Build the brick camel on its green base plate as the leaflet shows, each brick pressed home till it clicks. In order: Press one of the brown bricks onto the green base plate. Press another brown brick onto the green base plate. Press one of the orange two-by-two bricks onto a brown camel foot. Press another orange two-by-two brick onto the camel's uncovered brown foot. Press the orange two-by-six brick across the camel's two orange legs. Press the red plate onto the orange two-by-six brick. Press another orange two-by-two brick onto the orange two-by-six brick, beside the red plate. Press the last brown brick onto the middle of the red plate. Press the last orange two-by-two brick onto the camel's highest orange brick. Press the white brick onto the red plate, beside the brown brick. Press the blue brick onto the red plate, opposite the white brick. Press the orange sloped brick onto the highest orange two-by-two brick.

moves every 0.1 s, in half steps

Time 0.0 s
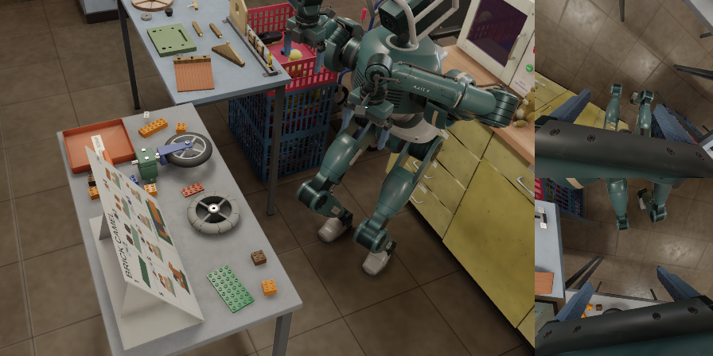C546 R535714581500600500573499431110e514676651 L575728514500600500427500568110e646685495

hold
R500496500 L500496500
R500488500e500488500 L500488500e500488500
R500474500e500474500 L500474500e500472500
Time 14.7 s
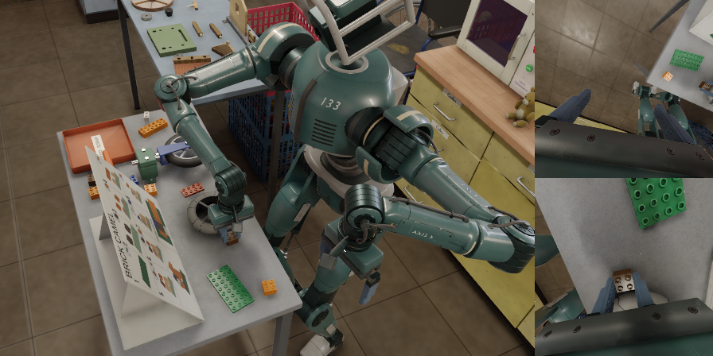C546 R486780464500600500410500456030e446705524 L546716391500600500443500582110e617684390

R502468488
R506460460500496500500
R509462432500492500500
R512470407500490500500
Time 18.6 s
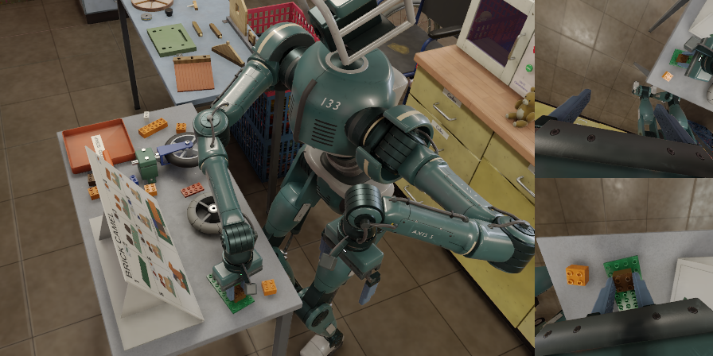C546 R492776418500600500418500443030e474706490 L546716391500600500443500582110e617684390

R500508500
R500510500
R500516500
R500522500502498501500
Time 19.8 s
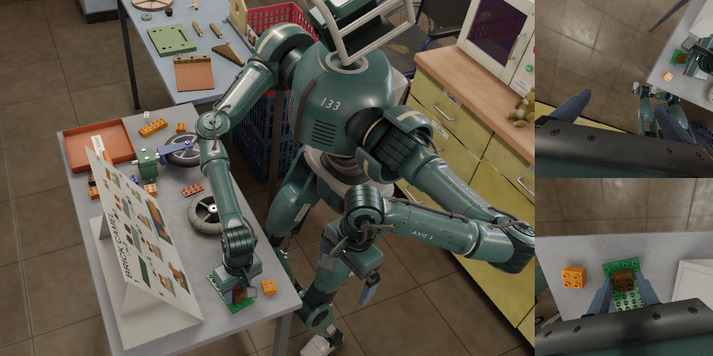C546 R492778418500600501418500443043e475707489 L546716391500600500443500582110e617684390

hold
hold
hold
R499484502
R497466510
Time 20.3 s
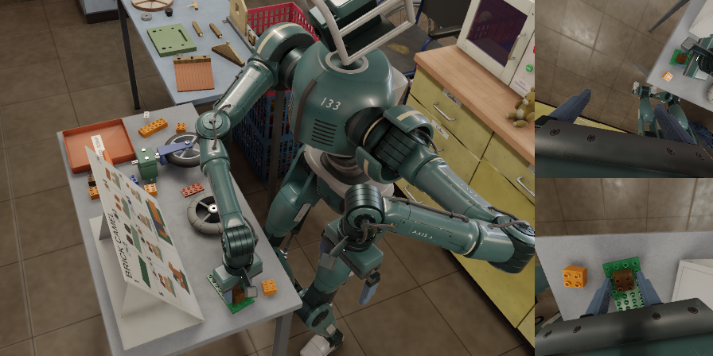C546 R492777418500600501418500443043e475706489 L546716391500600500443500582110e617684390

R488450532
R480444559500500500503
R474444578
R470448589500500500504
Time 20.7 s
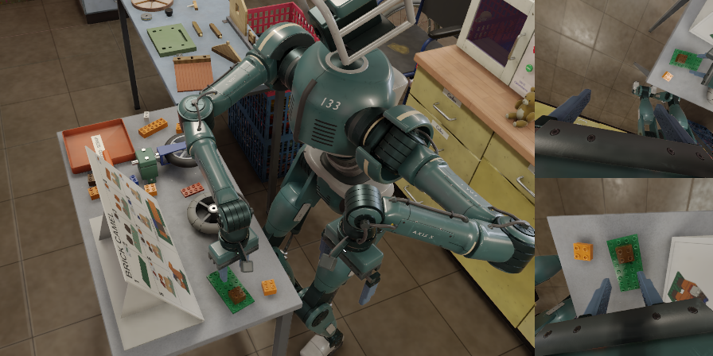C546 R488766429499600501418500443046e462700498 L546716391500600500443500582110e617684390

R469456593
R468462597501502498503
R469468599
R468474601
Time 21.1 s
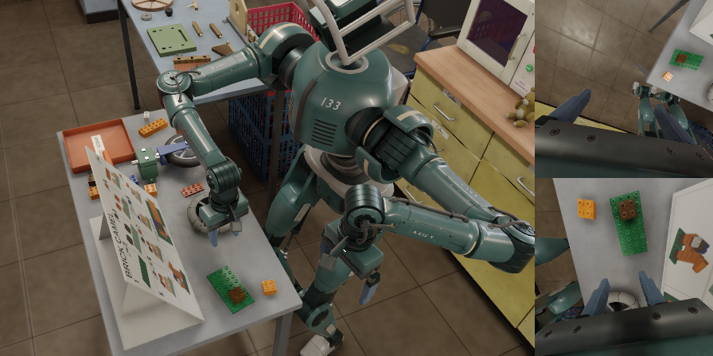C546 R482757449500600500418500443051e448694516 L546716391500600500443500582110e617684390

R467480605502500501500
R466486603
R465490604
R465494604
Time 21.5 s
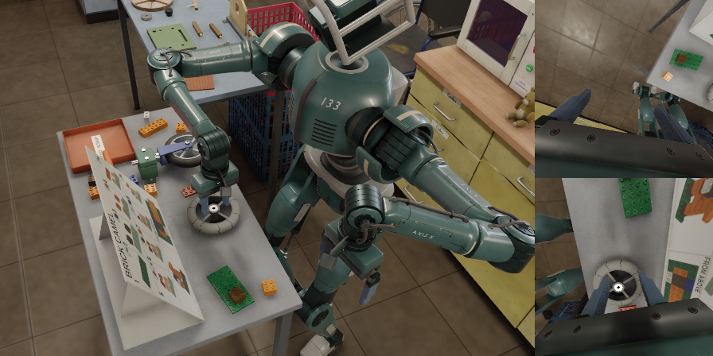C546 R475754471500600500418500443051e440692537 L546716391500600500443500582110e617684390

R465496604
R466498603
R467500605
R467502605
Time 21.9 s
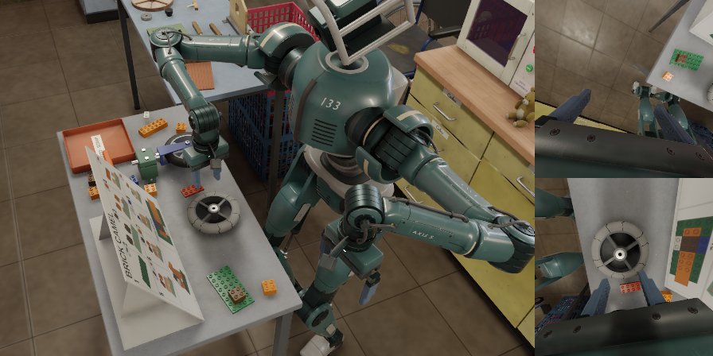C546 R468753493500600500418500443051e439691562 L546716391500600500443500582110e617684390

R468502603e527494622
R466504603502502501500e538492619
R466504603
R466506603
